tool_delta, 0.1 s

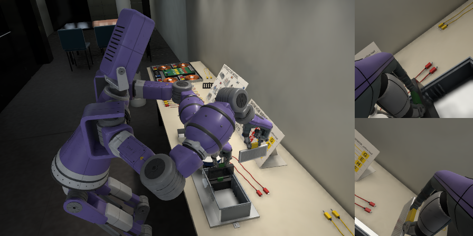R 231 514 702, 0 100 0, 95 0 32, 12, tips 16 27 124, 16 63 126, 7 45 63, -10 43 56. L 145 704 829, 0 100 0, -98 0 -19, 12, tips 16 -26 124, 15 -62 125, 6 -45 62, -10 -43 56. Base. Camera 883, -3 49 87, 100 6 0

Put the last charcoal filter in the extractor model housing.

R501500500500500500488t501511497i501489497m500500500r500500500 L501500508501501500488t501487497i501510497m500500500r500500500 B500500500
